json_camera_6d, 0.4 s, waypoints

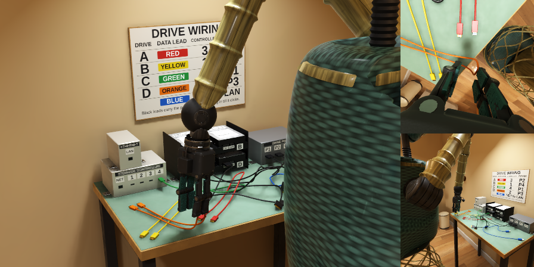R -17 181 1207, -6 98 20, 74 18 -65, 36. Base. Camera 619, -3 -95 -30
{"arm": {"position": [-0.017, 0.181, 1.207], "rotation": [0.671, -0.107, 0.734, 0.739, 0.177, -0.650], "gripper": 0.036}, "base": [0.000, 0.000, 0.000]}

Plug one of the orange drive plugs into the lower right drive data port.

{"arm": {"position": [-0.017, 0.167, 1.202], "rotation": [0.673, -0.108, 0.732, 0.737, 0.177, -0.652], "gripper": 0.036}, "base": [0.000, 0.000, 0.000]}
